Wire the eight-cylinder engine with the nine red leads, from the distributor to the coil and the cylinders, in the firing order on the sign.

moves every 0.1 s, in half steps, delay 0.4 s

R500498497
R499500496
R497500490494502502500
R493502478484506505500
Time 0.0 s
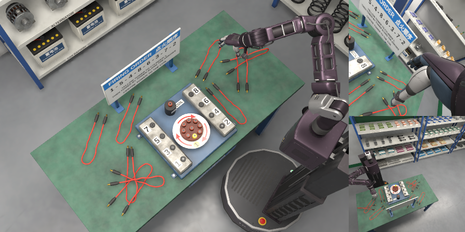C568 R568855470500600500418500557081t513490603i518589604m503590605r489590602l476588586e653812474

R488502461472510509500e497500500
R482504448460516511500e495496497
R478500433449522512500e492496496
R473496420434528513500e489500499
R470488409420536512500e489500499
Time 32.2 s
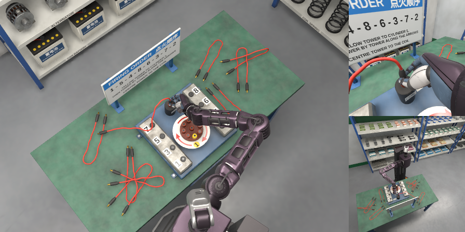C568 R505904429429570510515501599002t516530604i513552605m505538553r492536547l482535542e592852380

hold
R499514496
R496502500
R496490501
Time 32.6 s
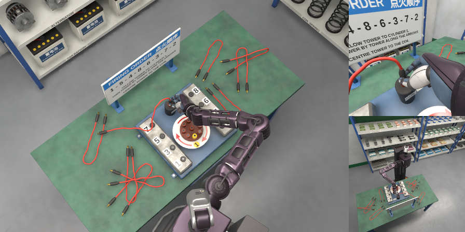C568 R505904429429570510515501599001t516531604i514553605m505538553r492536547l482535542e592852380

R496490500
R496492500
Rt502520491i503481492
Rt503522490i504479491
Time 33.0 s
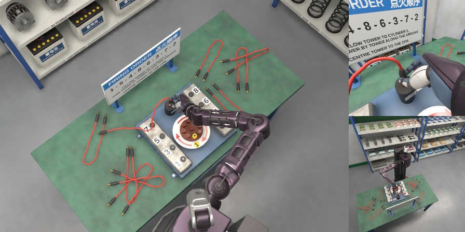C568 R505904429429570510515501599002t516531604i513552605m505538553r492536547l482535542e592852380

hold
Rt502512496i502489497
Rt499500500i499500500
Rt500498500i500502500
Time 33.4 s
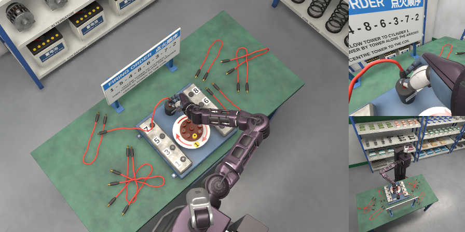C568 R504903429430570509515502599002t513530604i513552605m505538553r492536547l482535542e592852380

Rt500498500i500502500
hold
hold
R510490497
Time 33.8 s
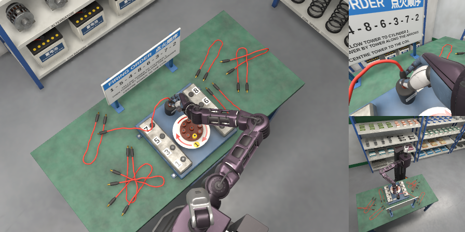C568 R504903429430570509515502599005t513528604i513554605m505538553r492536547l482535542e592852380

R527472493500500498500
R542448489500500496500i500498500
R546428484499498496500t500497500i500499500m500500502r500500502l500499503
R519416478499498496500t500493500i500503500m500499506r500500503l500499502
R467410472499496494500t500493500m500499504r500498506l500499505
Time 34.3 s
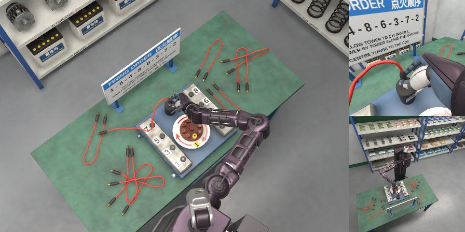C568 R505902429430570509515502599006t513528604i513555605m505538553r492536547l482535542e594852378

R417416468499496492500m500498505r500499504l500499503
R387422466499496490500m500499503
R375434466499496490500i500501500m500499503r500500502l500500501
R369446466499494490500m500500502l501500501
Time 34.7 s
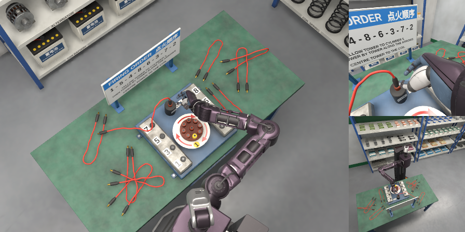C568 R512888426431572508514502599010t513524604i513556605m505537556r492536549l482534545e599851373

R367466466499494488500e370464561
R363490463500492486500m500501501r500500501l500500501e363462550
R365518463500492482500m500501501l500500502
R367546464500490480500m500501501r500499501
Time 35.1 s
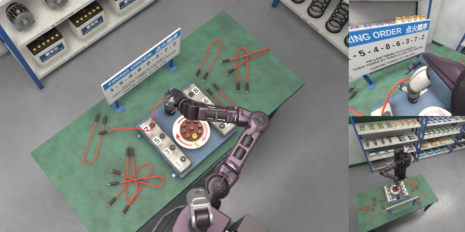C568 R491874420436577506512502599014t513520604i513559605m505535560r492535553l482533548e581846387

R377568465500490480500m500501501e362486511
R387582468500490480500e367494500
R397590471502490480500e372508490
R400598474502490480500e373524480
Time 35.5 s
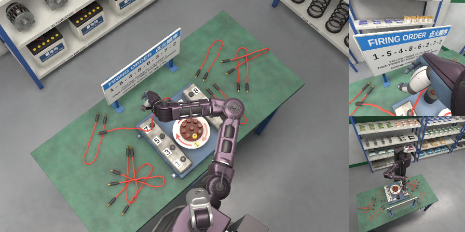C568 R466874413444583502507502600015t513520604i513559605m505536561r492535555l482533549e553840394

R402600474502490480500e380538473
R404602474503490478500e380542461
R414600475502490480500
R432602480502492484500
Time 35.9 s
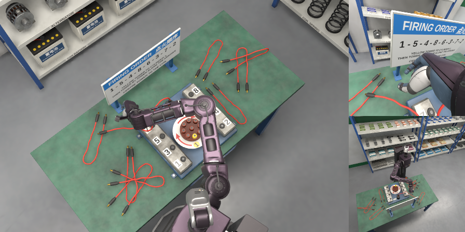C568 R445890407456590499500501600015t513520604i513559605m505537562r492534555l482533550e528841393

R459588487501494490500
R483576494501496492500
R496554500
hold
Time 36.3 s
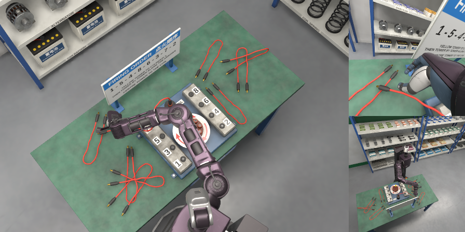C568 R428909402469595498494500600015t513520604i513559605m505537562r492534555l482533550e507850385

R500508498
hold
hold
hold
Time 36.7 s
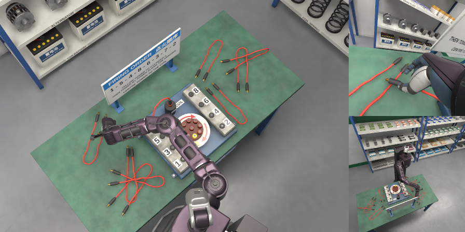C568 R424923402474597498492500600015t513520604i513559605m505537562r492534555l482533550e502857381

R502498498
hold
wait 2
R495510495500498502500
R487522494
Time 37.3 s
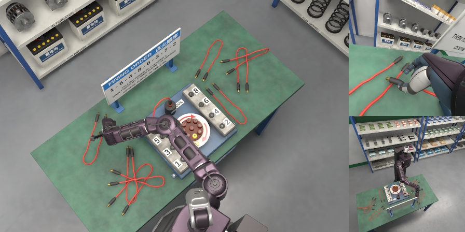C568 R424923402474596498492500600015t513520604i513559605m505537562r492534555l482533550e502857381

R485534494500496502500
R491536495i500499500
R499532496502498502500t500505499i500496499
R506524497t500502500i500497500
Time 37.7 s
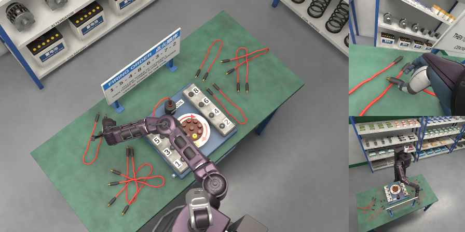C568 R423925401473596497491500600015t513520604i513559605m505537562r492534555l482533550e501858380

R506512499t500505499i500496499
Rt500500501i500500501
Rt500504499i500496499
Rt500502501i500498501
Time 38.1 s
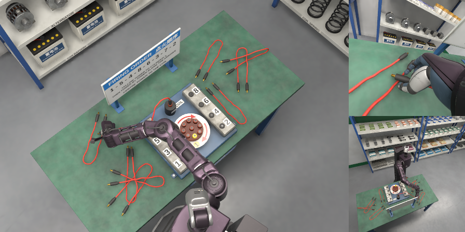C568 R422931401472596497490500599011t513523604i513556605m505537562r492534555l482533550e500863379

Rt500503500i500496500
Rt500502501i500497501
Rt499504500i500495500
Rt500504500i500499500
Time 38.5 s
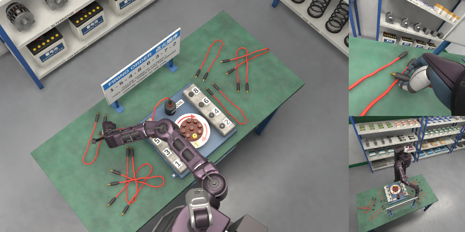C568 R423932401472596497490500599007t513526604i513554605m505537562r492534555l482533550e500863379

Rt500504498i501495498
Rt501509497i502489496m500500498r500500498l500500498
Rt502514495i503484494m500500497
Rr500500497l501500498
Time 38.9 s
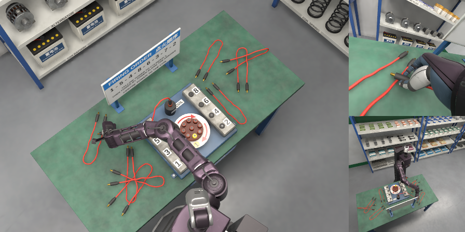C568 R423932401472596497490500599005t512527605i513552606m505537562r492534555l482533550e500863379

Rm500500497l501501498
Rr500500498
Rt502514495m500500497r500500498l500500498
hold
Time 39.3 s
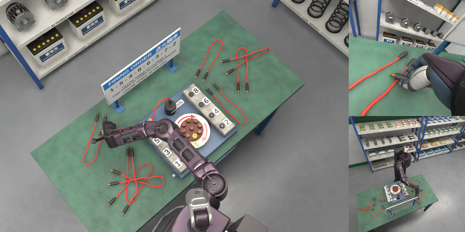C568 R423932401472596497490500599003t513528604i514550605m505537560r492534553l482533548e500863379

Rm500500497r500500498l500500498
R500484498t503519493i503481492r500500498
R500460498t503521492i503479491m500500498r500500498l500501498
R507432489494492499500i499479490m500501498r500501498
R519414474482480498500t507520492i494479490
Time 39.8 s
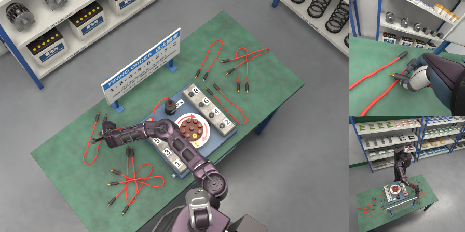C568 R423932401472596497490500599003t513528604i514551605m505537556r492534551l482533546e500863379

R531414460470468494500t509520491i501479490l500501499e555438541
R539430448463460491500e560452538
R542442441461452489500i503479491r499501499e555462529
R544452437461448487500
